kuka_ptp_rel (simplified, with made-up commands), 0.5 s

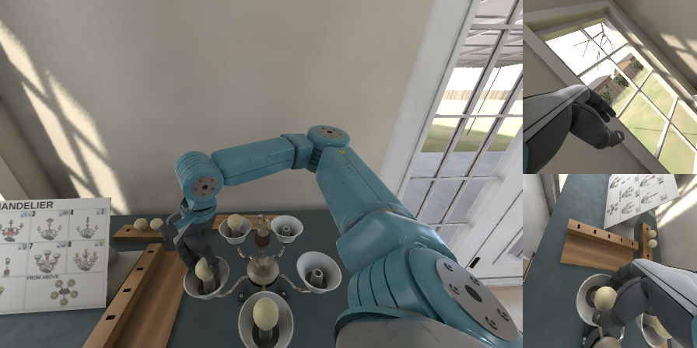R joints 126 57 -105 126 93 -81 62, 417 -216 190, -42 -4 -91, 90 9 -42, 53, tips 15 12 124, 21 80 126, 4 81 126. L joints 154 43 -62 39 70 -87 -7, 534 472 699, 57 0 -82, -82 0 -57, 30, tips 16 -24 124, 21 -69 125, 4 -69 125. Torso joints 213. Base. Head -54 25. Camera 162 -75 540, 53 -74 -42, -81 -58 0

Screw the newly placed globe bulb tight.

R: PTP_REL {A1 0.04, A2 0.12, A3 -0.01, A4 0.17, A5 -0.04, A6 -0.10, A7 0.46}
R: GRIP(39.7)
R: SET_thumb({thumb_x -0.1, thumb_y 7.0, thumb_z 0.1})
R: SET_index({index_x 0.0, index_y -9.5, index_z 0.0})
R: SET_middle({middle_x 0.0, middle_y -8.7, middle_z -0.2})
